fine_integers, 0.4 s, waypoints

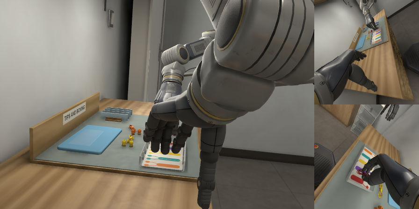R 391 -68 64, -1 0 -100, 2 100 0, 8, tips 15 35 124, 24 58 125, 6 59 125, -10 43 56, -22 42 51. L 349 393 145, 8 -18 -98, -40 89 -20, 96, tips 15 12 123, 21 -106 124, 4 -106 125, -13 -107 122, -28 -104 102. Base. Camera 358 780 313, 10 -97 -21, -99 -11 8
39123,-6844,6372,-260,-31339,-42,841,1530,3535,12429,2365,5828,12542,643,5925,12480,-978,4257,5619,-2199,4170,5099,34902,39283,14549,-6459,30153,-3059,9600,1506,1201,12308,2110,-10568,12422,401,-10622,12529,-1253,-10689,12155,-2814,-10438,10222,0,0,0

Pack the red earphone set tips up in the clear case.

39047,-6932,6058,-296,-31344,-52,0,1699,4909,11999,2222,5105,12251,597,5422,12285,-993,4199,5659,-2133,4091,5141,34917,39289,14545,-6458,30156,-3065,9600,1506,1198,12309,2110,-10566,12423,401,-10620,12530,-1254,-10690,12154,-2814,-10437,10222,2,-1,4
